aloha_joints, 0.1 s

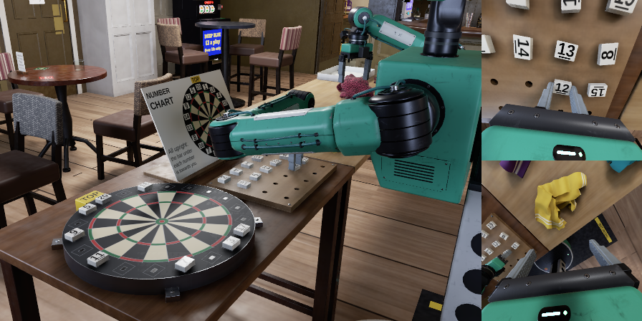R joints 104 91 -77 121 -76 112 -118, 393 -480 256, -1 0 -100, -48 -88 0, 110. L joints 75 0 -88 96 75 -93 89, 455 -143 17, 0 0 -100, -10 -99 0, 33. Torso joints 574. Base. Camera -64 1085 545, 47 -80 -37, -86 -52 2
[1.313, -0.002, -1.542, 1.674, 1.301, -1.624, 1.561, 0.30, 1.811, 1.582, -1.352, 2.119, -1.325, 1.954, -2.057, 1.00, 0.574, 0.000, 0.000, 0.000]

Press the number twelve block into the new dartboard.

[1.328, -0.002, -1.523, 1.684, 1.320, -1.643, 1.565, 0.21, 1.811, 1.583, -1.352, 2.120, -1.325, 1.954, -2.057, 1.00, 0.574, 0.000, 0.000, 0.000]
